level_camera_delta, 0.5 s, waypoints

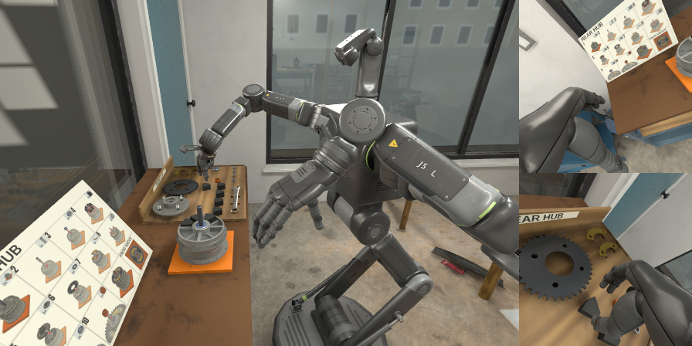R -244 542 1115, 0 100 1, -43 -1 90, 44, tips 15 17 124, 24 77 126, 6 76 126, -10 40 66, -21 39 60. L 54 316 426, 0 100 0, 97 0 23, 96, tips 15 12 123, 21 -106 124, 4 -106 125, -13 -107 122, -28 -104 102. Base. Camera 617, 0 43 90, 100 0 0

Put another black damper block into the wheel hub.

R500539499499500499501t500500500i500501500m500500500r500500500l500500500 L500500500500500500500 B500500500
